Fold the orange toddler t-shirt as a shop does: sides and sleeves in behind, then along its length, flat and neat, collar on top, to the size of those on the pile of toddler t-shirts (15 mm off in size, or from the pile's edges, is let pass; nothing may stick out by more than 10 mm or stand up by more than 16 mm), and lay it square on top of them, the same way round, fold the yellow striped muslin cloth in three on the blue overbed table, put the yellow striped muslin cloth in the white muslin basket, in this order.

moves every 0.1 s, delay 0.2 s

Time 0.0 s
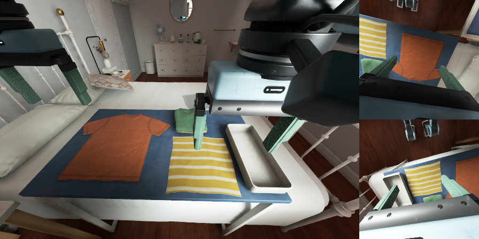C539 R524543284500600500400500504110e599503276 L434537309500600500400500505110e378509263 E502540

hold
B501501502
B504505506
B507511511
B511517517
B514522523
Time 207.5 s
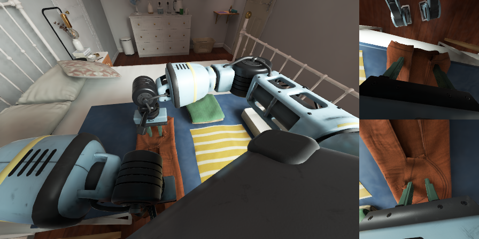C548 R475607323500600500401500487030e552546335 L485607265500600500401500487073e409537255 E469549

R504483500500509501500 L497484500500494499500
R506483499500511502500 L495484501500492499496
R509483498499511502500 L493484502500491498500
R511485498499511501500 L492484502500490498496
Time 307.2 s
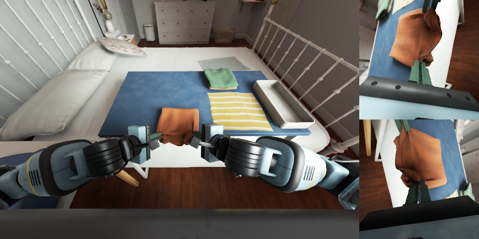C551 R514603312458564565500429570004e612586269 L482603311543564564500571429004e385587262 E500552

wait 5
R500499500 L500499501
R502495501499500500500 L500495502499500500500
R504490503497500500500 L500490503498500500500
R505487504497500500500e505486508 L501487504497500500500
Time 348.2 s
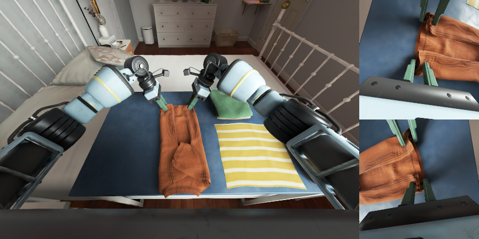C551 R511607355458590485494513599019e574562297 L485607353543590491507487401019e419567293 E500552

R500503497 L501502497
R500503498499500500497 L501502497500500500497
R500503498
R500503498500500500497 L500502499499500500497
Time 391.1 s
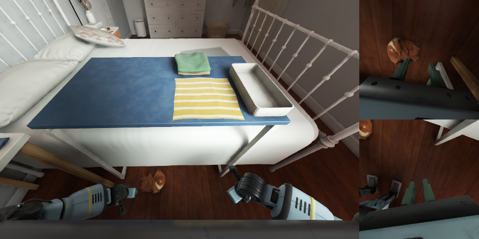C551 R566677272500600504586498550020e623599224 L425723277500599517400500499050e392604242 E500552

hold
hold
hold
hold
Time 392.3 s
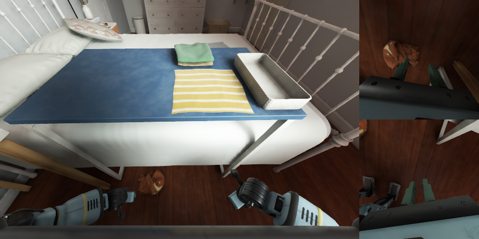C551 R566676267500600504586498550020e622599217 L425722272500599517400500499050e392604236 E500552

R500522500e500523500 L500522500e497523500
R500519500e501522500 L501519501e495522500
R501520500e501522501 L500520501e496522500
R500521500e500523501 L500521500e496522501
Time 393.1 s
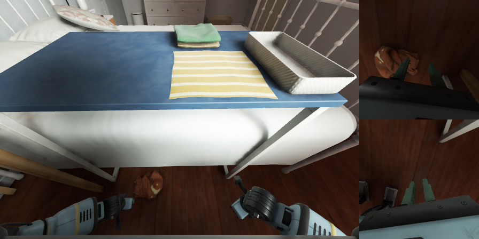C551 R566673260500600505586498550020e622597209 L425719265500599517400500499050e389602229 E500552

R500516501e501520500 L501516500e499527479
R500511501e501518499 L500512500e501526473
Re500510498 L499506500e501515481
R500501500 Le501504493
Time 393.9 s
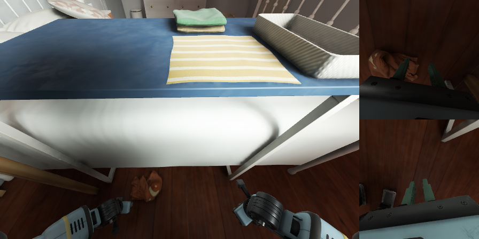C551 R566669256500600505586498550020e623596205 L425715262500598517400500499050e389603216 E500552

L500501502500500499500
L500501505
L500501506
L500502505501500499500
L500502505
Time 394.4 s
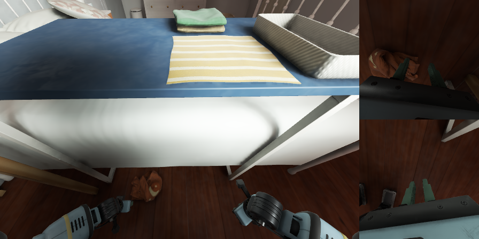C551 R566669256500600505586498550020e623596205 L426715264501598517400501499050e389603218 E500552

L500502506500500499500
L500502506
L500502505
L501502505500500499500
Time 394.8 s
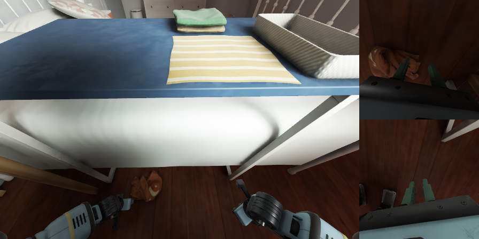C551 R566669256500600505586498550020e623596205 L425716266502598518400502499050e390604219 E500552

L501502505
L500502506501501499500
L500502506
L500502505500500499500
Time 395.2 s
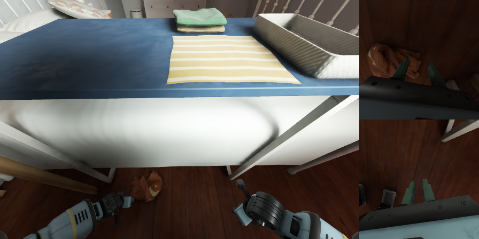C551 R566669256500600505586498550020e623596205 L426717268503598518400503500050e391604221 E500552

L500502505
L499502505500500499500
L500502505
L500503505500500499500
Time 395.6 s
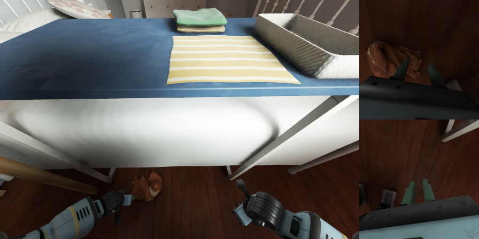C551 R566669256500600505586498550020e623596205 L426718271505598519400505500050e392604222 E500552

L501503505
L501502505501500499500
L500502505501500499500
L500503505500500499500
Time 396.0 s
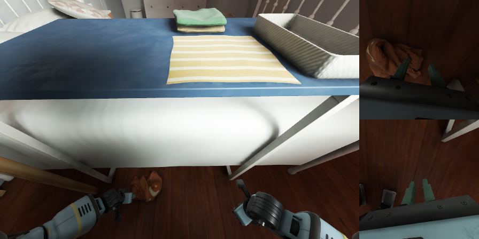C551 R566669256500600505586498550020e623596205 L426719273506598519400506500050e393605224 E500552

L501503505500500498500
L500503505
L500503505500500499500
L501503505
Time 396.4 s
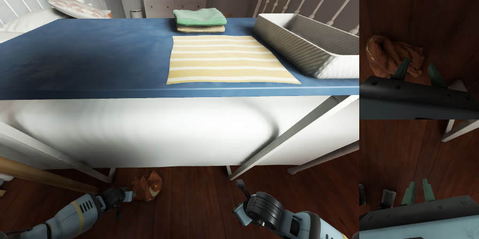C551 R566669256500600505586498550020e623596205 L426720275508598519400508500050e394605226 E500552

L501502505500500499500
L500502505501500499500
L500503505501500499500
L501504504500500498500
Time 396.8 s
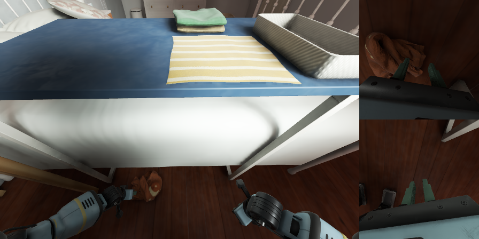C551 R566669256500600505586498550020e623596205 L426721277509598520400509500050e395605228 E500552

L500504504
L500504504500501499500
L501504505501501499500
L501504504501500499500
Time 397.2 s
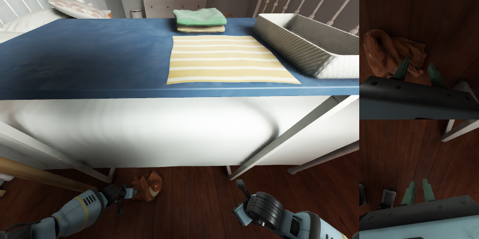C551 R566669256500600505586498550020e623596205 L426723279511597520401511501050e397606230 E500552

L501504503500500498500
L500504504
L500504503
L501505501
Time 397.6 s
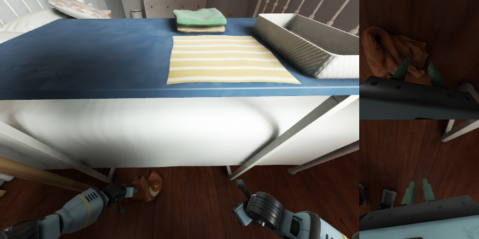C551 R566669256500600505586498550020e623596205 L426725281513597521401513501050e400606232 E500552

L500506500
L501506501
L501506501500500499500
L500505501
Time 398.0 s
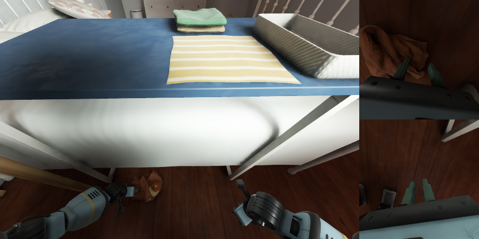C551 R566669256500600505586498550020e623596205 L427727281513597520401513501050e403608234 E500552

L500505501
L501506500
L501506500
L499506500
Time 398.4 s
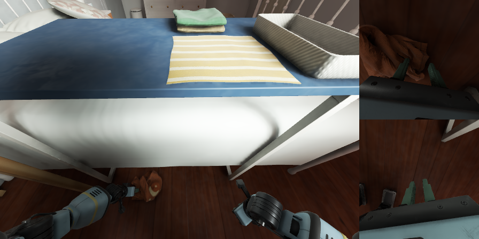C551 R566669256500600505586498550020e623596205 L427730282514597520401514501050e406609236 E500552

L500505500
hold
L500501501
hold
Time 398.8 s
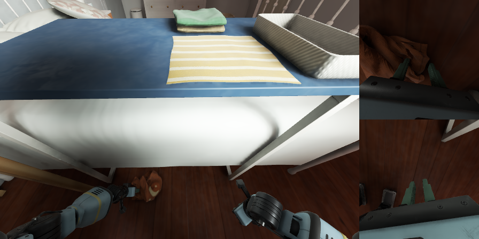C551 R566669256500600505586498550020e623596205 L427731282514597520401514501050e409609237 E500552

hold
hold
L501500500501500500497
hold
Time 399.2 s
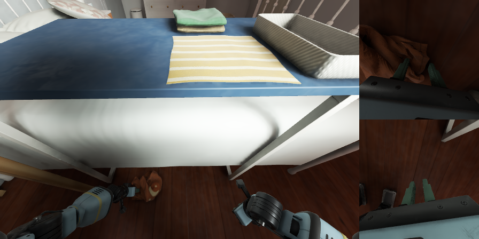C551 R566669256500600505586498550020e623596205 L427732282514597521401514501050e409610237 E500552

L501500499500500500497
hold
L501501500500500500497
hold
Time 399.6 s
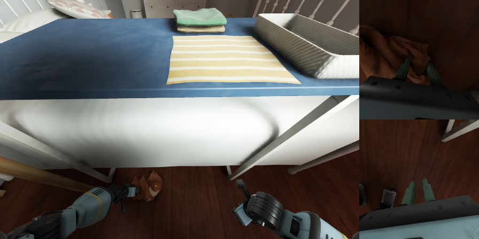C551 R566669256500600505586498550020e623596205 L427731282514597521401514501044e409610236 E500552

L501500500500500500497
L501500500
L501500500500500500497
L502500500
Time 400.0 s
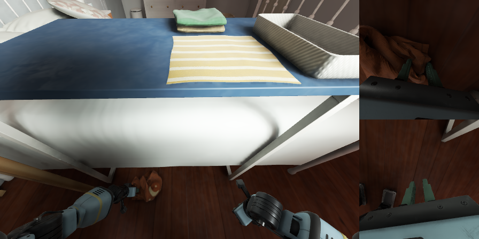C551 R566669256500600505586498550020e623596205 L427732282514597521401514501038e409610237 E500552

L501500500500500500497
L501501500
L501500500500500500497
L502500500
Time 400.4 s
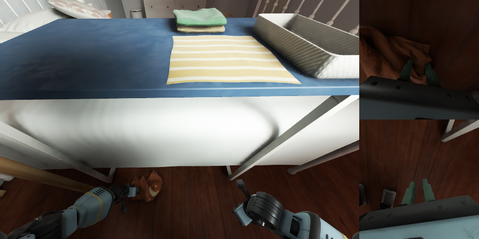C551 R566669256500600505586498550020e623596205 L428732282514597521401514501032e410610237 E500552

L501500500500500500497
hold
L501500500500500500497
hold
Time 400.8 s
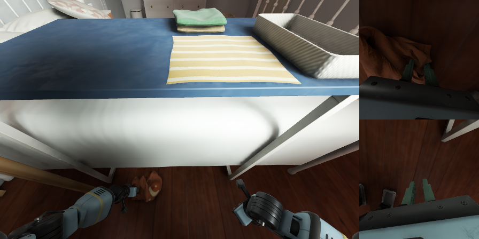C551 R566669256500600505586498550020e623596205 L429732282514597521401514501026e410610237 E500552

L501501500500500500497
L501501500
L501500500500500500497
L501500500
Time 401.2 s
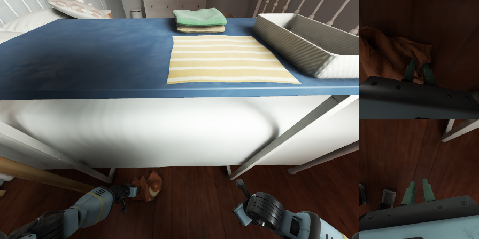C551 R566669256500600505586498550020e623596205 L429732282514597521401514501020e410610237 E500552

L501500500500500500497
L502500500
L501500500500500500497
hold
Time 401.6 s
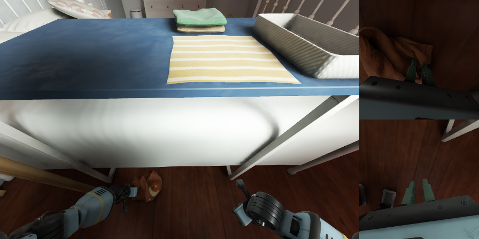C551 R566669256500600505586498550020e623596205 L430732282514597521401514501014e410610237 E500552

L500501500500500500497
hold
L500500500500500500497
hold
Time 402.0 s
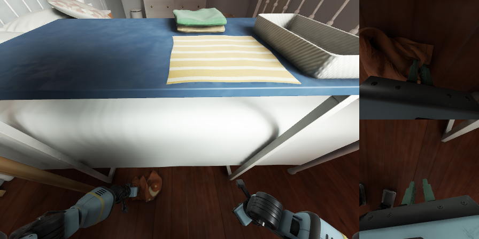C551 R566669256500600505586498550020e623596205 L430732282514597521401514501008e411610237 E500552

hold
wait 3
L501494498499500501504
L503487496
L505481493
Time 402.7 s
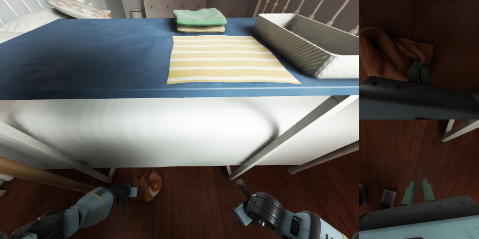C551 R566669256500600505586498550020e623596205 L430732282514597521401514501004e409610236 E500552

L506478491
L506476489
L506475487
L505476485
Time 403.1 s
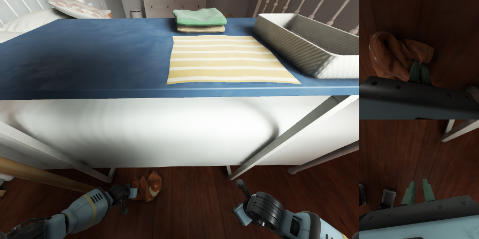C551 R566669256500600505586498550020e623596205 L432723279514597520401514501004e398606229 E500552

L505479485
L504484486
L503488489501500500500
L502494493
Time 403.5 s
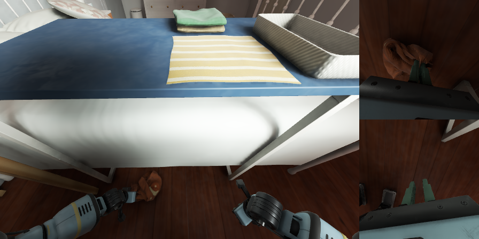C551 R566669256500600505586498550020e623596205 L434713272514597521401514501004e390603223 E500552

hold
L500500500
hold
hold
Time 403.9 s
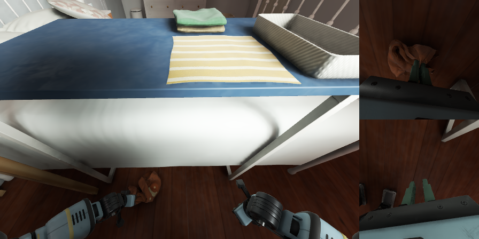C551 R566669256500600505586498550020e623596205 L435711270514597521401514501004e388602221 E500552

hold
hold
hold
hold
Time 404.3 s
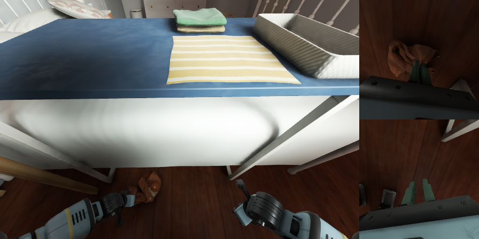C551 R566669256500600505586498550020e623596205 L435711270514597521401514501004e388602221 E500552

hold
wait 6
L506500500499499499500
L513500500499498498500
L519500500499497498500
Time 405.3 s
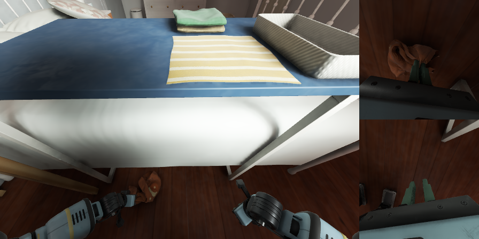C551 R566669256500600505586498550020e623596205 L436711270514597521401515501004e389602221 E500552

L522500499499496498500
L525500500500495497500
L526500500500496497500
L526500500499496497500
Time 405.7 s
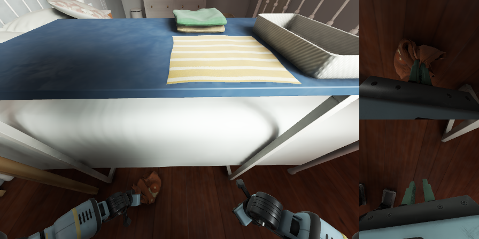C551 R566669256500600505586498550020e623596205 L445711270517596521402518495004e393606220 E500552

L524500500499496497500
L520500500499497497500
L515500500499497498500
L508500500500498499500
